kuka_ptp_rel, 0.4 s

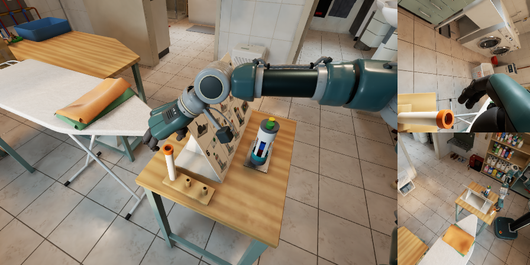R joints 106 35 -104 109 114 -41 -54, 486 61 198, 36 12 -92, -35 94 -1, 50, tips 15 14 125, 23 79 126, 7 79 125, -10 40 66, -21 39 59. Torso joints 671. Base. Head -3 45. Camera 136 -6 575, 71 -3 -71, -5 -100 0

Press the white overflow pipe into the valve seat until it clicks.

PTP_REL {A1 -0.21, A2 -0.15, A3 -0.09, A4 -0.23, A5 0.05, A6 0.16, A7 -0.61}
GRIP(50.5)
